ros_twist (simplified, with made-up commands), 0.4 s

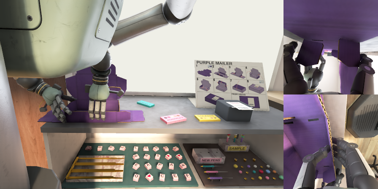R 439 -14 756, 7 10 -99, -100 -1 -7, 0, tips 0 -7 144, 23 6 146, 0 7 146, -23 8 147. L 506 109 757, 1 -83 -56, 100 0 1, 126, tips 0 87 138, 23 -89 137, 0 -102 129, -23 -88 138. Base. Camera -163 -166 1029, 96 -4 -28, -4 -100 4

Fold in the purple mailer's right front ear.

right_twist: {linear: {x: 0.000, y: 0.000, z: 0.000}, angular: {x: 0.00, y: 0.00, z: 0.00}}
right_gripper: {position: 0.000}
right_thumb: {thumb_x: 0.000, thumb_y: 0.000, thumb_z: 0.000}
right_index: {index_x: 0.000, index_y: 0.000, index_z: 0.000}
right_middle: {middle_x: 0.000, middle_y: 0.000, middle_z: 0.000}
right_ring: {ring_x: 0.000, ring_y: 0.000, ring_z: 0.000}
left_twist: {linear: {x: 0.000, y: 0.000, z: -0.005}, angular: {x: 0.00, y: -0.01, z: 0.00}}
left_gripper: {position: 0.126}
left_thumb: {thumb_x: 0.000, thumb_y: 0.003, thumb_z: -0.002}
left_index: {index_x: 0.000, index_y: 0.036, index_z: 0.018}
left_middle: {middle_x: 0.000, middle_y: 0.000, middle_z: 0.000}
left_ring: {ring_x: 0.000, ring_y: -0.012, ring_z: -0.011}
cmd_vel: {linear: {x: 0.000, y: 0.000}, angular: {z: 0.000}}
